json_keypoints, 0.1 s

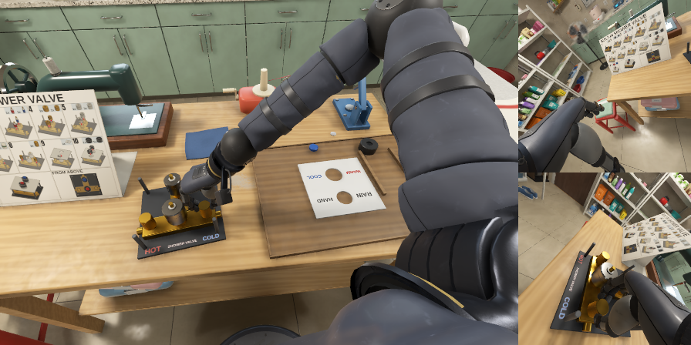R 469 -78 77, 0 0 -100, 55 84 -1, 24, tips 14 24 124, 24 62 125, 7 63 125, -10 40 66, -22 39 59. L 291 467 313, 0 0 -100, -98 -18 0, 96, tips 15 12 123, 21 -106 124, 4 -106 125, -13 -107 122, -28 -104 102. Base. Head -30 50. Camera 117 -37 594, 56 -32 -77, -50 -87 0
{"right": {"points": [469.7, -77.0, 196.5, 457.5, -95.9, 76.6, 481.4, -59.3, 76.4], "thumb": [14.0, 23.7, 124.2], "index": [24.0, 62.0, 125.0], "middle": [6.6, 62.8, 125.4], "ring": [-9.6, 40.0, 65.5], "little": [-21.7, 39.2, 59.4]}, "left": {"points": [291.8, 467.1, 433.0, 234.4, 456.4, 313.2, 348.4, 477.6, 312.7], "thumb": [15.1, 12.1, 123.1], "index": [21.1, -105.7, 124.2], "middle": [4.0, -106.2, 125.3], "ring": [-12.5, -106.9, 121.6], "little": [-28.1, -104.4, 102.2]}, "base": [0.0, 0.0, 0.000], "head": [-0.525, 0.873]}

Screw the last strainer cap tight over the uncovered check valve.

{"right": {"points": [468.7, -77.2, 195.9, 459.2, -87.2, 75.9, 477.6, -68.2, 75.8], "thumb": [18.4, 59.2, 111.6], "index": [21.0, 47.0, 120.1], "middle": [5.5, 48.7, 118.5], "ring": [-9.6, 40.4, 63.1], "little": [-20.7, 39.2, 57.4]}, "left": {"points": [291.7, 465.8, 433.7, 234.2, 455.1, 313.9, 348.2, 476.4, 313.4], "thumb": [15.0, 12.0, 123.1]}}
